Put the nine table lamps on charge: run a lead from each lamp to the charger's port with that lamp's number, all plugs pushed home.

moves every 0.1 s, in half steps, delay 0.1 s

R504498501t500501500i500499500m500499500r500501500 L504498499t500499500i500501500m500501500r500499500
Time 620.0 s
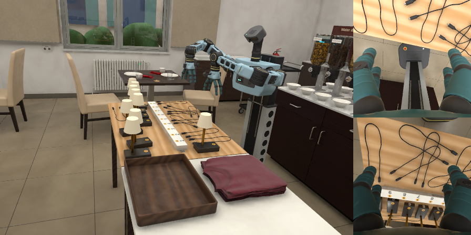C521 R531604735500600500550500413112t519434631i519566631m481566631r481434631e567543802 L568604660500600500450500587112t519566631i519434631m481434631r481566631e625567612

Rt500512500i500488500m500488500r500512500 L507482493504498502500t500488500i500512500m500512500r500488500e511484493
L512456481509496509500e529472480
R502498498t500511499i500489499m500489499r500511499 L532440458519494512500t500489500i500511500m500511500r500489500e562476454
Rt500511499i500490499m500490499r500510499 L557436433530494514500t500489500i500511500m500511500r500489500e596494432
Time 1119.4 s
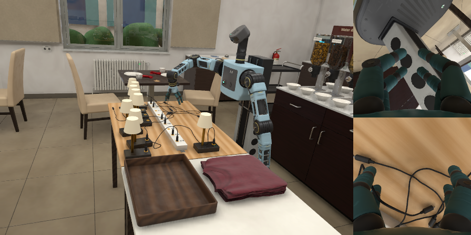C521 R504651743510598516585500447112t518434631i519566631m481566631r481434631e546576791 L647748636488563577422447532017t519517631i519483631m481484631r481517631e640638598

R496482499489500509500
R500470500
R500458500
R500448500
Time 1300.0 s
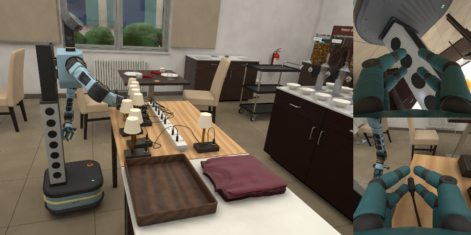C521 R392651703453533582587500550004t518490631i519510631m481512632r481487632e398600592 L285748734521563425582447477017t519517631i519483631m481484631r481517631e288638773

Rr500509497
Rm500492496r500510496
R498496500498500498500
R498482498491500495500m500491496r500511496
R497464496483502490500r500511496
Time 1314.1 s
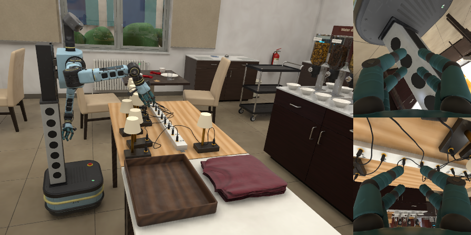C521 R469610603540588525446500584025t518479631i519521631m481521631r481479631e374576572 L285748734521563425582447477017t519517631i519483631m481484631r481517631e288638773

R503440555502546496500
R506462563502548496500
R509478570501550496500
R511488572501550496500
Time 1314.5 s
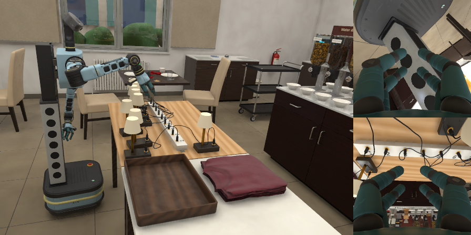C521 R470600611546588515469500595025t518479631i519521631m481521631r481479631e379575574 L285748734521563425582447477017t519517631i519483631m481484631r481517631e288638773

R513494574501550496500
R510496576501550496500
R510494576501550494500
R511490572501550494500
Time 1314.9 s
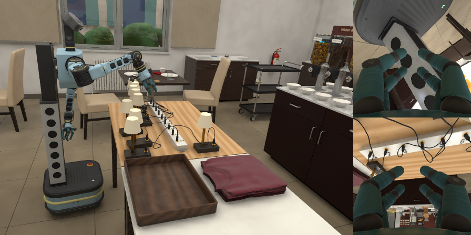C521 R472599622550587502496501600025t518479631i519521631m481521631r481479631e388575579 L285748734521563425582447477017t519517631i519483631m481484631r481517631e288638773

R511486568501550494500
R510482560501548496500
R510480550501544496500
R505490537501536496500e543490542
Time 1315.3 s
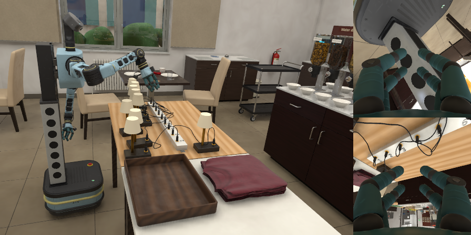C521 R474598632550586488523500597025t518479631i519521631m481521631r481479631e398575587 L285748734521563425582447477017t519517631i519483631m481484631r481517631e288638773

R503500525499528496500
R500506512498518498500
hold
hold
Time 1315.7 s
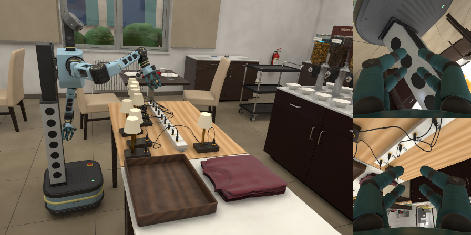C521 R475597636549585481536500593025t518479631i519521631m481521631r481479631e402574590 L285748734521563425582447477017t519517631i519483631m481484631r481517631e288638773

hold
hold
B500499500
B502490498
B504476494
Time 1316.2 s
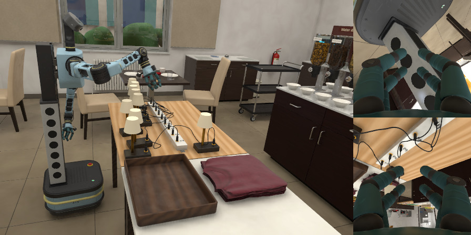C521 R475597636549585480538500593025t518479631i519521631m481521631r481479631e403574589 L286748733521563425582447477017t519517631i519483631m481484631r481517631e289638771

B506463491
B507459490
B507464491
B504478494
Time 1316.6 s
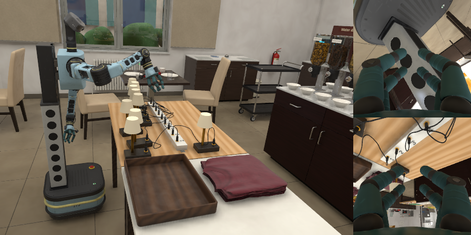C521 R483598617548585479540500592025t518479631i519521631m481521631r481479631e409574573 L295747721519564425581447475017t519517631i519483631m481484631r481517631e300638759

hold
hold
hold
hold
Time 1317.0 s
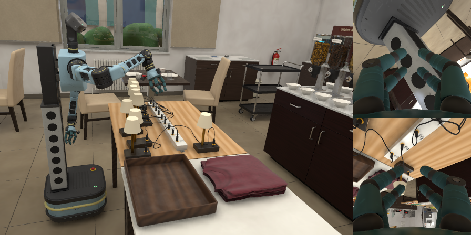C521 R483597615549584478541501591025t518479631i519521631m481521631r481479631e410574571 L297748719518563424581446475017t519517631i519483631m481484631r481517631e301638757

hold
hold
hold
hold
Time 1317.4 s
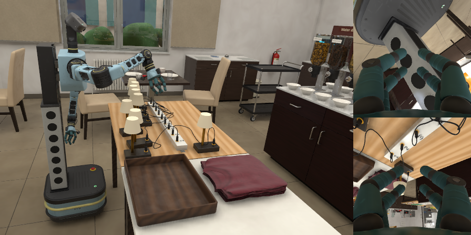C521 R484598614548585478541500591025t518479631i519521631m481521631r481479631e409574571 L297748718518563425581447475017t519517631i519483631m481484631r481517631e301638757

hold
hold
hold
R508516483501492504500t500494500i500506500m500506500r500494500
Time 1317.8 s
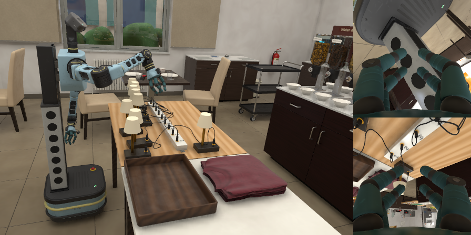C521 R484598614548585478541500591025t518479631i519521631m481521631r481479631e409574571 L297748718518563425581447475017t519517631i519483631m481484631r481517631e301638757

R520536468505484509500
R533564450506474515500t500495500
R542586439508468519500i500503500
R547602432505462521500
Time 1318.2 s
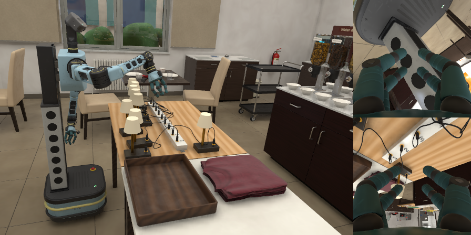C521 R486602611546587483534500594036t518474631i519526631m481526631r481474631e408575570 L297748718518563425581447475017t519517631i519483631m481484631r481517631e301638757

R552610428505460521500
R552614428504458517500
R551616432502458512500
R542614441501460510500
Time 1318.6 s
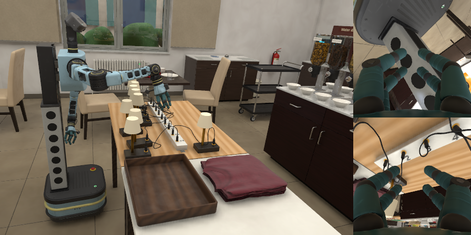C521 R495622599537593496511500599038t518473631i519527631m481527631r481473631e407579569 L297748718518563425581447475017t519517631i519483631m481484631r481517631e301638757

R533608450499464508500
R521592464499470508500
R511574479499476508500
R503548490499484506500
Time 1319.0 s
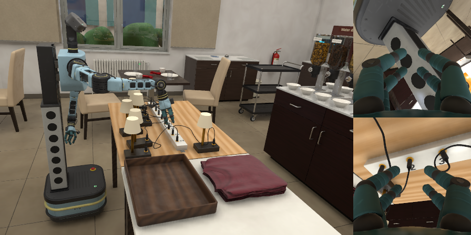C521 R501638592531595503492500600038t518473631i519527631m481527631r481473631e410583572 L297748718518563425581447475017t519517631i519483631m481484631r481517631e301638757

hold
hold
hold
hold
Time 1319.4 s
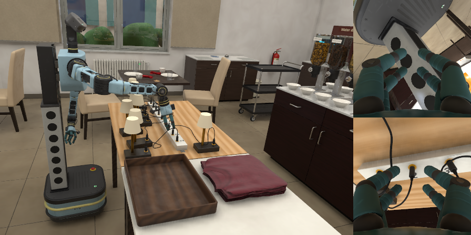C521 R501643591529596504487500599038t518473631i519527631m481527631r481473631e410584573 L297748718518563425581447475017t519517631i519483631m481484631r481517631e301638757

hold
R500508500t500502500i500498500m500498500r500502500
R500520500t500505499i500492499m500492499r500508499
R500530500t500505500i500495500m500495500r500505500
R498536500t500504500i500496500m500496500r500504500
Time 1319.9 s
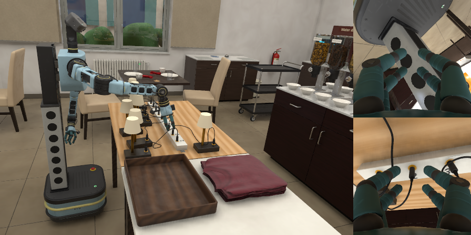C521 R501645591529596504487500599031t518476631i519523631m481523631r481477631e411584573 L297748718518563425581447475017t519517631i519483631m481484631r481517631e301638757

R498532500t500501500
R498528500t500504499i500493498m500493498r500507498e505504505
R498520500t500501500i500498500m500498500r500502500e505502505
R498514500t500504500i500494499m500494499r500506499e504498502
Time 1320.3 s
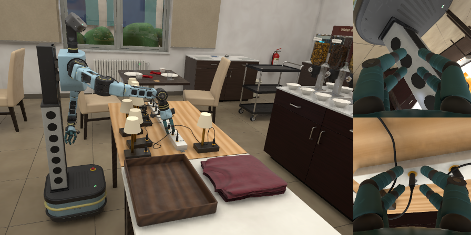C521 R502650591529596504487500599023t518480630i519519630m481519630r481481630e411586574 L297748718518563425581447475017t519517631i519483631m481484631r481517631e301638757

Rt500507498i500491497m500491497r500509497
Rt500508497i500489496m500489496r500511496
Rt500498501i500504502m500504502r500496502
Rt500500502i500502503
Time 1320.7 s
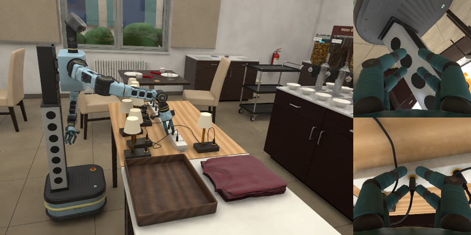C521 R502652591529596504487500599007t518487628i519510628m481513629r481487629e411585574 L297748718518563425581447475017t519517631i519483631m481484631r481517631e301638758

Ri500502503m500505502r500495502
Rt500503501i500498501
Rt500504500i500496500
Rt500504500i500496500
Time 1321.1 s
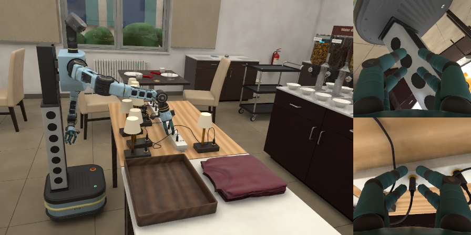C521 R502652591529596504487500599011t518486631i519513631m481518631r481482631e412585574 L297748718518563425581447475017t519517631i519483631m481484631r481517631e301638758

Rt500505500i500496500
Rt500504500i500496500
Rt500504500i500496500
Rt500505500i500496500
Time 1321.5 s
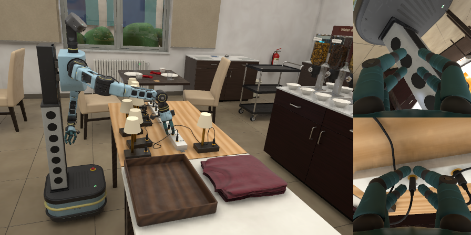C521 R501652591529596504487500599000t518492631i519508631m481518631r481482631e411585574 L297748718518563425581447475017t519517631i519483631m481484631r481517631e301638758

Rt500505500i500496500
Rt500505500i500495500
Rt500506499i500494499
Rt500496499i500502499m500492500r500508500
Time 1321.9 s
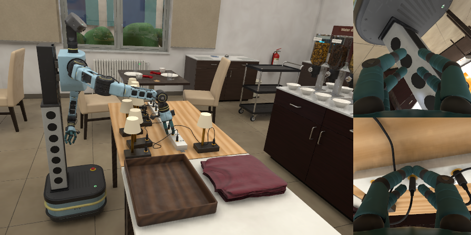C521 R502652591529596504487500599000t518495632i519508632m481518631r481482631e411585574 L297748718518563425581447475017t519517631i519483631m481484631r481517631e301638758

Rt500495499
hold
Rm500496500
Ri500501500m500496500
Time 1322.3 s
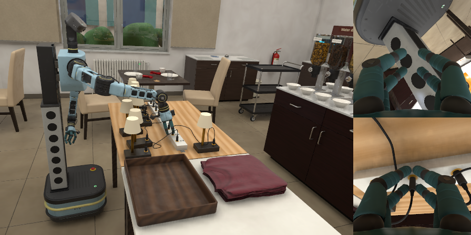C521 R502652591529596504487500599002t518491631i519509631m481513632r481487632e412585574 L297748718518563425581447475017t519517631i519483631m481484631r481517631e301638758

Rm500495499r500504499
Rr500505499
Rm500494498
Rr500506499
hold
Rm500493498r500506498
Rr500507498
Rm500492497r500507497
hold
Rm500491497r500508497
Rm500491496r500508497
R498502502m500490496
R498504502r500509497
R498508502m500490496r500509496
R498510502r500510496
R498512500m500489496
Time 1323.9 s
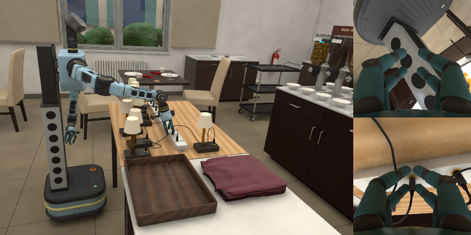C521 R501652591530595504487500599003t518490631i519510631m481512632r481488632e412585574 L297748718518563425581447475017t519517631i519483631m481484631r481517631e301638758

R498514500m500489496r500511496
R500512500
R498510500
R498508500m500489495r500511495
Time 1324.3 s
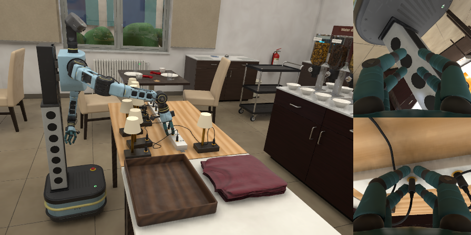C521 R502653591530595504487500599003t518490631i519510631m481511631r481488632e412586574 L297748718518563425581447475017t519517631i519483631m481484631r481517631e301638758

Rr500512495
hold
hold
R496500499r500512495
R496494499
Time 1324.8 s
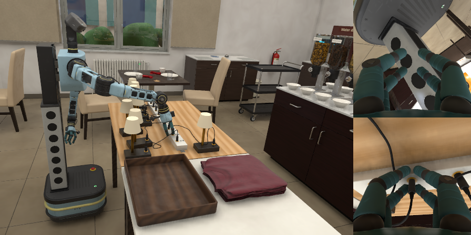C521 R502654591530595504487500599003t518490631i519510631m481510631r481488631e412586574 L297748718518563425581447475017t519517631i519483631m481484631r481517631e301638758

R496488498r500513495
R496486498m500489496
R494486499
Rr500513495
